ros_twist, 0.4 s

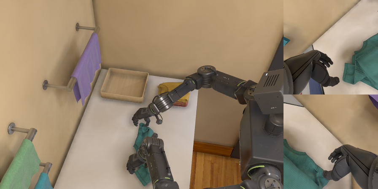R 570 -173 886, 3 0 -100, 100 3 3, 34, tips 13 16 104, 18 63 105, 3 62 105, -10 63 102, -23 65 92. L 527 80 932, -24 -3 -97, -97 -9 24, 40, tips 13 -13 104, 18 -66 105, 3 -65 105, -11 -66 102, -24 -68 92. Base. Camera 395 707 2121, 13 -65 -75, -98 -19 0

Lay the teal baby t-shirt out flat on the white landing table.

right_twist: {linear: {x: 0.014, y: 0.007, z: -0.041}, angular: {x: 0.00, y: 0.01, z: -0.02}}
right_gripper: {position: 0.034}
right_thumb: {thumb_x: 0.000, thumb_y: 0.000, thumb_z: 0.000}
right_index: {index_x: 0.000, index_y: 0.000, index_z: 0.000}
right_middle: {middle_x: 0.000, middle_y: 0.000, middle_z: 0.000}
right_ring: {ring_x: 0.000, ring_y: 0.000, ring_z: 0.000}
right_little: {little_x: 0.000, little_y: 0.000, little_z: 0.000}
left_twist: {linear: {x: -0.003, y: -0.014, z: -0.049}, angular: {x: -0.09, y: 0.22, z: 0.62}}
left_gripper: {position: 0.040}
left_thumb: {thumb_x: 0.000, thumb_y: 0.000, thumb_z: 0.000}
left_index: {index_x: 0.000, index_y: 0.000, index_z: 0.000}
left_middle: {middle_x: 0.000, middle_y: 0.000, middle_z: 0.000}
left_ring: {ring_x: 0.000, ring_y: 0.000, ring_z: 0.000}
left_little: {little_x: 0.000, little_y: 0.000, little_z: 0.000}
cmd_vel: {linear: {x: 0.000, y: 0.000}, angular: {z: 0.000}}
